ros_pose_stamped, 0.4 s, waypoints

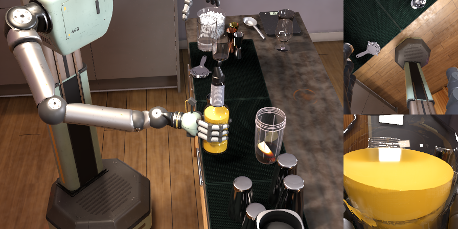R 792 28 162, 87 49 -1, 48 -86 18, 56, tips 0 -40 144, 23 33 145, 0 33 145, -23 33 145. L 515 221 431, 0 0 -100, 0 -100 0, 126, tips 0 76 145, 23 -74 147, 0 -74 147, -23 -74 147. Camera 1605 -1044 1323, -54 55 -64, 73 68 -4
right_pose: {position: {x: 0.7918, y: 0.0281, z: 0.1616}, orientation: {x: -0.669, y: -0.241, z: -0.694, w: 0.116}}
right_gripper: {position: 0.0556}
right_thumb: {thumb_x: 0.0000, thumb_y: -0.0400, thumb_z: 0.1439}
right_index: {index_x: 0.0230, index_y: 0.0332, index_z: 0.1453}
right_middle: {middle_x: 0.0000, middle_y: 0.0333, middle_z: 0.1453}
right_ring: {ring_x: -0.0230, ring_y: 0.0334, ring_z: 0.1454}
left_pose: {position: {x: 0.5148, y: 0.2213, z: 0.4309}, orientation: {x: 1.000, y: 0.000, z: 0.000, w: 0.001}}
left_gripper: {position: 0.1261}
left_thumb: {thumb_x: 0.0000, thumb_y: 0.0757, thumb_z: 0.1449}
left_index: {index_x: 0.0230, index_y: -0.0741, index_z: 0.1465}
left_middle: {middle_x: 0.0000, middle_y: -0.0741, middle_z: 0.1465}
left_ring: {ring_x: -0.0230, ring_y: -0.0741, ring_z: 0.1465}

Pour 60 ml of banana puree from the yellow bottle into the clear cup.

right_pose: {position: {x: 0.8159, y: -0.0167, z: 0.1944}, orientation: {x: -0.667, y: -0.245, z: -0.703, w: -0.028}}
right_gripper: {position: 0.0406}
right_thumb: {thumb_x: 0.0000, thumb_y: -0.0092, thumb_z: 0.1367}
right_index: {index_x: 0.0230, index_y: 0.0194, index_z: 0.1434}
right_middle: {middle_x: 0.0000, middle_y: 0.0196, middle_z: 0.1435}
right_ring: {ring_x: -0.0230, ring_y: 0.0195, ring_z: 0.1435}
left_pose: {position: {x: 0.5150, y: 0.2214, z: 0.4306}, orientation: {x: 1.000, y: 0.000, z: 0.000, w: 0.001}}
